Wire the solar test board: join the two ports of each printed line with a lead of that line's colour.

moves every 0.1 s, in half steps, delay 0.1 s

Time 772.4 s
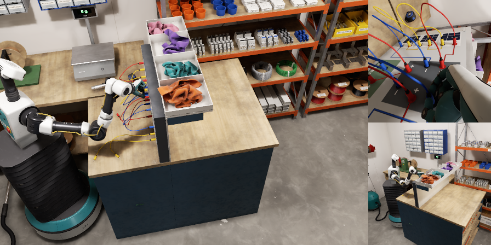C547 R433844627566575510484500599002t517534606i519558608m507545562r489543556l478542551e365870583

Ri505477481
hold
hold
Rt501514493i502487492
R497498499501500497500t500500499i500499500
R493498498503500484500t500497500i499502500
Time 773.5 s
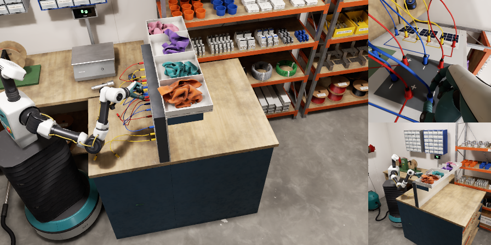C547 R432843626585550514484500599010t517529606i518564608m507543567r490542559l478540553e361878566

R490500502506498459500m500501505l500501504
R490498502505498462500m500501504r500499504l501499504
R491496505505496473500r500499503l501499504
R494496506502496487500r500500502
R498496505r500500501
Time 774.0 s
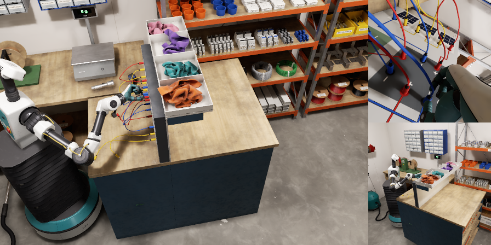C547 R431843626596521517482500598010t517529606i518565608m507543574r490540565l479539559e352872539

hold
hold
hold
hold
R497494499
hold
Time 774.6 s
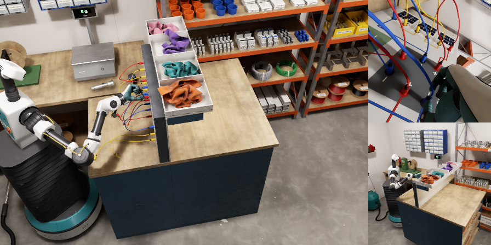C547 R431843626596521517482501598010t517529606i518565608m507543574r490540566l479539559e351871538

R496494501
hold
hold
R499496503t500505500i500495500
R499496504
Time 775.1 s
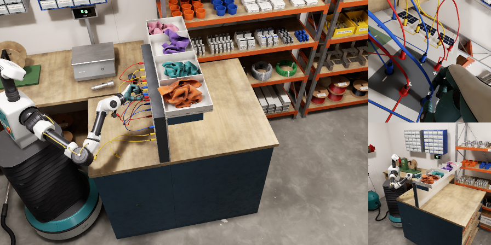C547 R431843626596521517482501598010t517529606i518565608m507543574r490540566l479539559e351870537

Ri500495500
Ri500495500
Rt500497500i500495500
Rt500496500i501495500
Ri501494499
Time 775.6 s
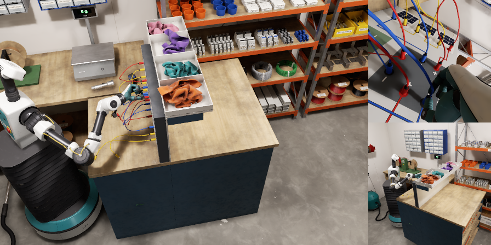C547 R431843627596521517482501598002t517533606i518557608m507543574r490540566l479539559e352873539

Rt500501500i500499499
R499494503t501505499i501497498m500500499r500500499l500500499
R501492504t501506498i501497498m500500497r500500497l500501498
R506494504t501505498l501500497
R514500503t500503499i500496498m500500497r500500497l501501498
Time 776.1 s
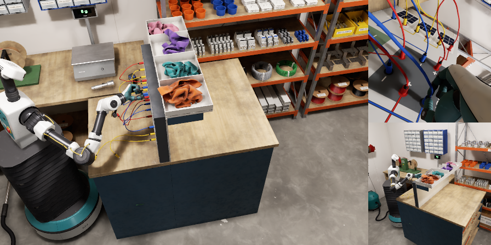C547 R431842627596521517482501598000t518534606i519554607m507544573r490540565l478539558e352874541

R522502501t500504499i500495498m500500498r500501498l500501498
R528504501m500500498r500501498
R532506499t500504499i501493498m500500498r500501498l500500499
R532508501
R541510502t500505498i501492497m500500498r500500498l501500499
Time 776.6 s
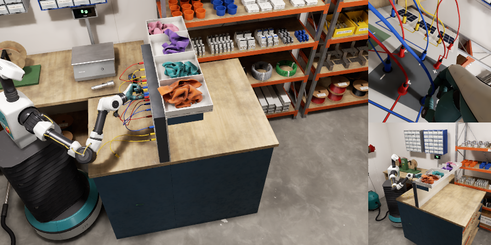C547 R433842627596520518482500598000t518535604i519555607m507544569r490541561l478540555e354878546

R546512503
R546512503t500506499i502490498m500501498l500501498
hold
Rt500507500i502488498m500500498r500501498
hold
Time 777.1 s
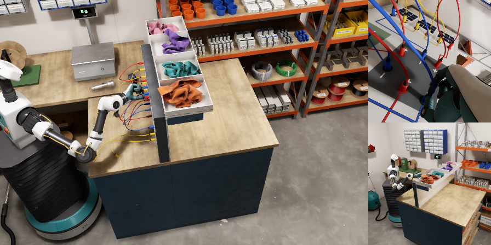C547 R434842627596520518481500598000t520536602i521556605m507544566r490541559l478541553e354881550

R539516501t498506499i498490498m500500499
R520506501t499502500i495497500m500501500r500500501
R502496499t500499500i496502500m500500501r500499501
R498492501t502496502i499503500m500500501
R496490501
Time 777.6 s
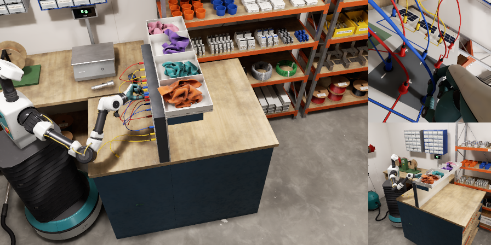C547 R434842627596521518482501598000t518536602i522556605m507545565r490542559l478541553e354879547

R492484503501502502500t501497501
R486474503499504504500t501497501
R477456508497508510500t500499500i499502501m500500502r500500502l500500502
R465444510494510513500t498499502i498503502m500499505l500500503
R450450514494516517500t498499503i498504503m500500506
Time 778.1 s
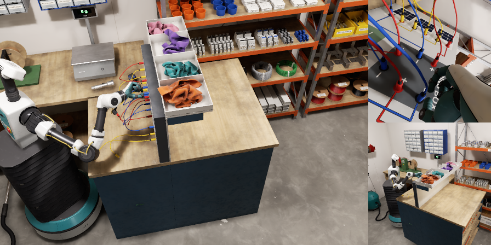C547 R432838627596525514485501599004t520532603i522559605m507544566r490541559l478541553e357880553

R434472507493520522500i498503502m499500505r500500502l501498503
R422514496495524521500t499499502i498502501m499500503l501498503
R416554486497526520500i498501500m500500502r500500502l501499503
R420584478500524517500r500500502
R430594477501520515500m500500501r500500502
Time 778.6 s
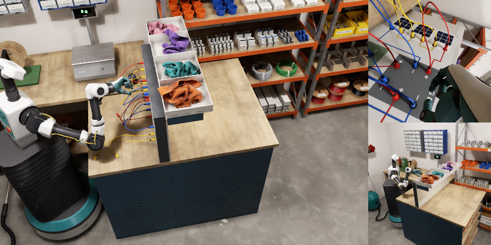C547 R415837627591541497502504600007t518531606i519563608m506544573r490541563l479539558e359885575

R441596477500518513500r500500502l500500501
R446594481502518510500
R456584484502516510500r500499501e462460367
R465572491501512508500r500499501e470424370
R478542497500506506500e485438423
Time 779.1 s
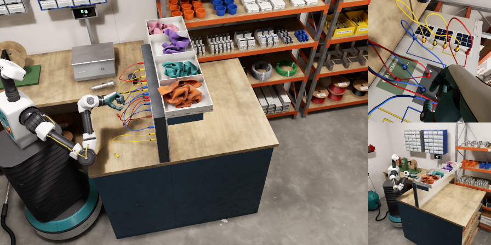C547 R401860620585549484517503598008t518531607i518563608m506544574r490541565l479539560e349889547

Re494476477
hold
hold
hold
hold
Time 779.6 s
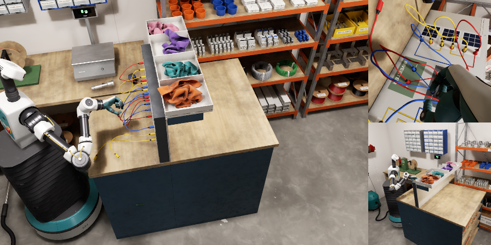C547 R398868619583552480521504598008t518531607i518563608m506544574r490540566l479539560e347880537

hold
hold
R497488503e500474487
R497474503e497430469
R494460502e494392460
R494452502e493378462
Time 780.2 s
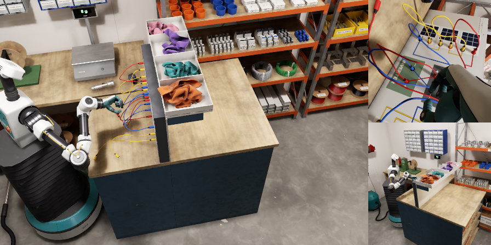C547 R398865619583552480521504598008t518531607i518563608m506544574r490540566l479539560e347873534

R495444504502500499500e492376471
R498436505e492380479
R498440505e493396486
R499450504e492414490
R499452504e494422494
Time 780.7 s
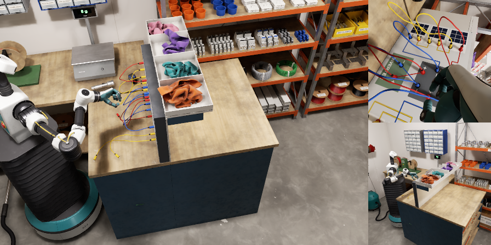C547 R397851619583552480521503598008t518531607i518563608m506544574r490540566l479539560e345840527

R499452504e494426494
R498452505e494430496
R498454505e495436498
R499456504e497444497
R499454504e497444497
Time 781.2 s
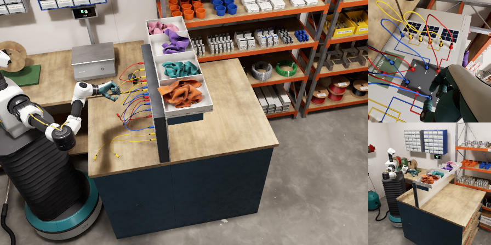C547 R397839619583552480521503598008t518531607i518563608m506544574r490540566l479539560e344817526

R499452504e497442499
R497456503498500501500e497446499
R499458503e497454499
R499464504e499462498
R499476504e499474498
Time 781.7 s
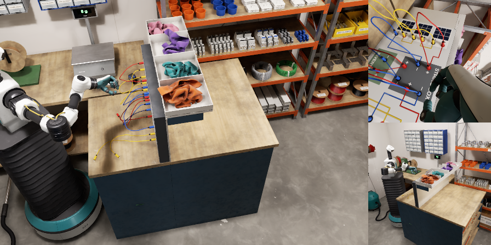C547 R398828619583552480521504598008t518531607i518563608m506544574r490540566l479539560e343800526

hold
hold
hold
hold
hold
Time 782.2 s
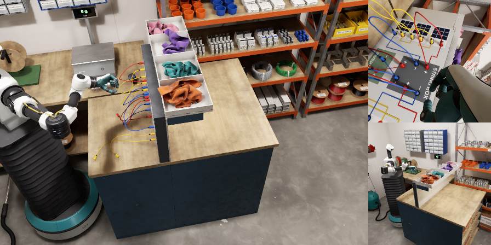C547 R398826619583553480521504598008t518531607i518563608m506544574r490540566l479539560e343796526

hold
R497494503 B496505500
B488515499
B479526499
B474533499
B472536499
